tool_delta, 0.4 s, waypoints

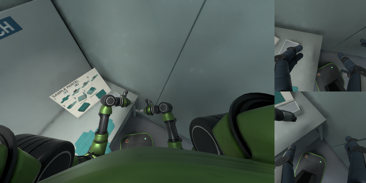R 59 752 282, -28 82 50, 87 0 49, 126, tips 0 -75 146, 12 74 147, -12 74 147. L -68 703 326, 22 82 53, 92 0 -38, 93, tips 0 56 145, 12 -54 147, -12 -54 147. Base. Camera 907, 0 87 50, 100 0 0

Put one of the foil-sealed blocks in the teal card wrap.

R500500501 L497481497505498491516t500508500i500491500m500491500 B501500500
